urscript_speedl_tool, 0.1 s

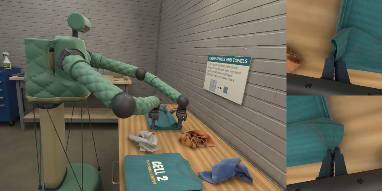R 113 553 1244, -1 100 7, 11 7 -99, 5. L 322 553 1268, -1 100 7, -11 -7 99, 4. Base. Camera 1387, 2 24 97, 100 -7 0

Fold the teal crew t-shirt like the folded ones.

speedl(in_tool([-0.008, -0.038, -0.082, 0.00, 0.00, 0.00]), a=5) # right
rq_move(255) # right
speedl(in_tool([0.008, 0.042, -0.091, 0.00, 0.00, 0.00]), a=5) # left
rq_move(255) # left
set_base([0.000, 0.000, 0.00])
